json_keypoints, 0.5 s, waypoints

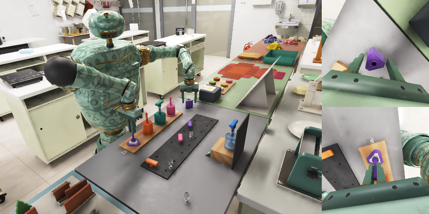R 344 -152 88, 0 -1 -100, -100 6 -1, 9. L 379 332 46, 0 1 -100, 89 47 1, 65. Base. Camera 943 -707 616, -54 71 -46, 81 59 -5
{"right": {"points": [343.1, -151.5, 207.7, 358.2, -153.0, 87.8, 329.1, -151.2, 87.6]}, "left": {"points": [378.4, 331.3, 165.6, 416.5, 351.6, 45.9, 341.5, 312.2, 45.3]}, "base": [0.0, 0.0, 0.000]}

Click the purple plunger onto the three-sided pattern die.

{"right": {"points": [343.7, -153.0, 206.3, 353.7, -153.4, 86.3, 333.4, -152.1, 86.3]}, "left": {"points": [380.2, 331.1, 165.1, 418.1, 351.5, 45.3, 343.1, 312.1, 44.8]}, "base": [0.2, 0.1, 0.001]}
